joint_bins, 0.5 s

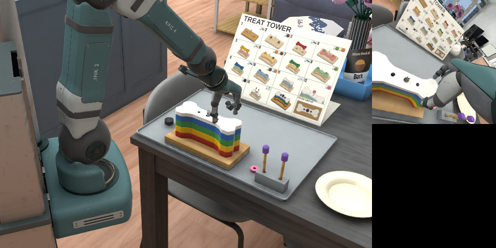R joints -17 3 133 7 1, 479 145 150, 0 0 -100, 96 29 0, 41, tips 15 7 124, 15 84 125, 6 43 75. Torso joints 518. Base. Camera -29 -864 834, 30 79 -54, 94 -35 2

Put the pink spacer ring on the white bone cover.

169 163 115 107 128 62 128 134 128 128 122 128 128 128 128 128 128 128 128
